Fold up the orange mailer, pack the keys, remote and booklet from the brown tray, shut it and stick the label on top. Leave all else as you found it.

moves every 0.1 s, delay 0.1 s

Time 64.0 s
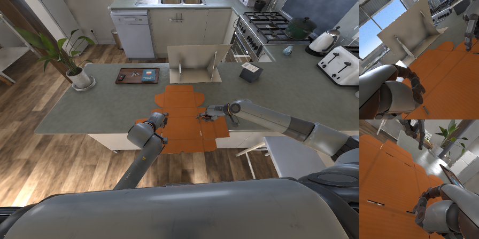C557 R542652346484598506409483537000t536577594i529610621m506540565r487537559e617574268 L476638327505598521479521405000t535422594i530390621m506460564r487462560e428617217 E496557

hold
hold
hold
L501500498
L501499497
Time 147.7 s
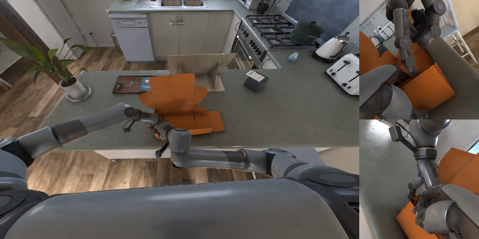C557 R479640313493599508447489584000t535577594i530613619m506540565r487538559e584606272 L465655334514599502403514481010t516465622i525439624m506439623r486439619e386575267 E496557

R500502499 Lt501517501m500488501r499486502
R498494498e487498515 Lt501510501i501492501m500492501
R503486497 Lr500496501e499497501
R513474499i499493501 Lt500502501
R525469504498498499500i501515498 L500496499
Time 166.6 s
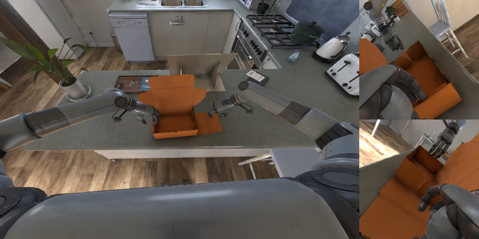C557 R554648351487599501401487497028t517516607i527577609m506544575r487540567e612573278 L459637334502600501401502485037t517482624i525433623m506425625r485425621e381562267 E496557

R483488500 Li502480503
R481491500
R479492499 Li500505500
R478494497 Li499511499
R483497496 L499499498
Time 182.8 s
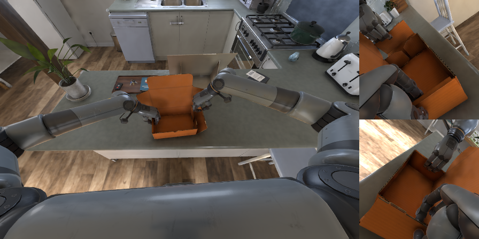C557 R528630348512599502401512497002t517529608i524549609m506545563r486543557e607565288 L462645337500600500401500483003t517464623i524445625m506444624r487443621e385567270 E496557

R514478500499500505500t501489500i502520500m500500507r500497507
R527481500500500511500t501486505i502521500m500500506r500498507
R538487499499500515500i501515500m500500505r500499505 Li498524487
R544492499499499517500t500496502i501508500m500499505r500500503
R545495500499499518500t500501497
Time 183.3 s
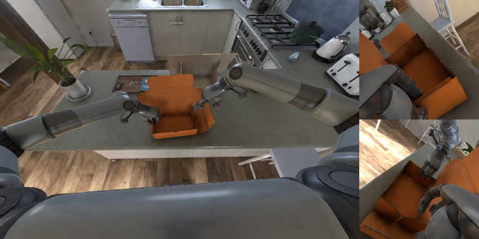C557 R538620348497600501400497497031t517512612i526574609m506545571r487540565e615559280 L462645337500600500401500483003t517464623i524445625m506444624r487443621e385567270 E496557

R542496500499500517500t500504496r500500501
R525498500499500510500t500503497
R508500501t500502498
hold
R499501501499500500500
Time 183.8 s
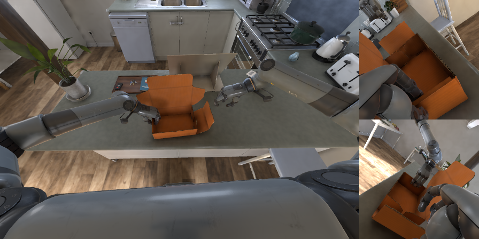C557 R554618347475597501403475497029t518515608i527577609m506544575r487540566e620558271 L461645337500600500401500483003t517465623i524446625m506444624r487443621e385567270 E496557

hold
hold
hold
hold
Rt500500501i500501502m500500501
Rt499496507i500507509m500501511r500499505
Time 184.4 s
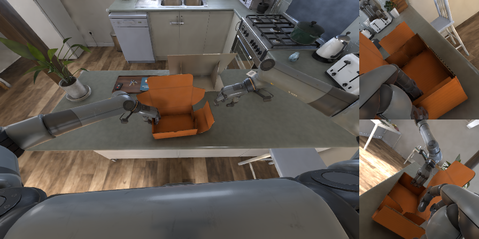C557 R554618347475597500403475497028t518515608i527577609m506544575r487540566e620559271 L462645337500600500401500483003t517464623i524446625m506444624r487443621e385567270 E496557

Rt499487514i501518515m500515535r500503526
Rt499476513i502523512m500537546r498529550
Rt500476507i501517506m500558537r496557549
Rm500543517r495558528
Ri500504499m500526502r497535507
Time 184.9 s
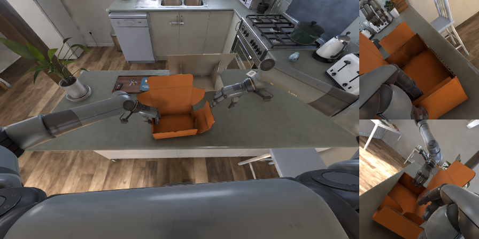C557 R554618347475597500403475497088t516491623i529603625m506588625r485577622e620559271 L462645337500600500401500483003t517464623i524446625m506444624r487443621e385567270 E496557

Rm500513499r498517498
Rr499510498
hold
hold
hold
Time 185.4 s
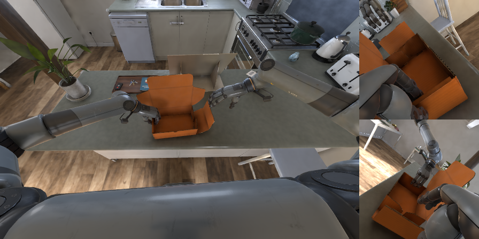C557 R554618347475597500403475497096t517487622i529605624m506607625r482607621e620559271 L462645337500600500401500483003t517464623i524446625m506444624r487443621e385567270 E496557

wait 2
R510509501499499508500t500506502i500499501m500499500r500499500
R520518500499499515500t500510502i500495501m500493500r501493500
R523522499499499518500i500496501m500489500r501490500e496521497
R521524499499498518500t500504500i499494500m500496499r500495500
R515529500499499518500t500501500m500496500r500496500
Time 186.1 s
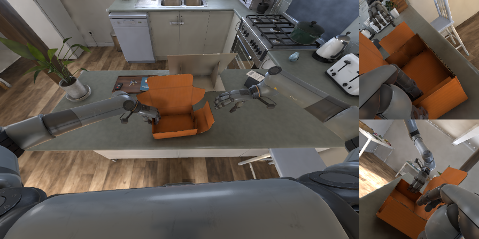C557 R561625346454589499411454495087t517497624i529601625m506599625r483599621e619565270 L462645337500600500401500483003t517465623i524446625m506444624r487443621e385567270 E496557

R508533500499500518500t500504501i500497501m500499500
R497534500499500516500t500515501i500494501m500495500e475539510
R487534499499499514500t500501500i500498500m500499500e472536510
R478523498499500509500t500507500i500494500m500498500e481524505
R471510498500500504500t500492499i500503499m500501500e492512499
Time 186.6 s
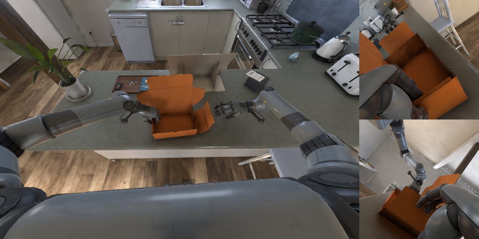C557 R559641345429571497429429495074t517504625i528593625m506596625r483597621e607584274 L462645337500600500401500483003t517465623i524446625m506444624r487443621e385567270 E496557

R469504497500500502500t500494499e497507496
R469503497500500502500e497507496
R470502497500500502500i500502500e496507497
R471502497500500502500e496506497
R473502497
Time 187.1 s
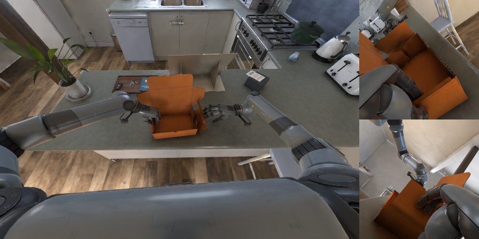C557 R543643343426567497433426495083t517498624i528597625m506597625r483597621e604589273 L462645337500600500401500483003t517464623i524446625m506444624r487443621e385567270 E496557

R474502498500500501500
R474502498500500502500m500499500
R474501498
R474501498499500501500i500499500
R474502498
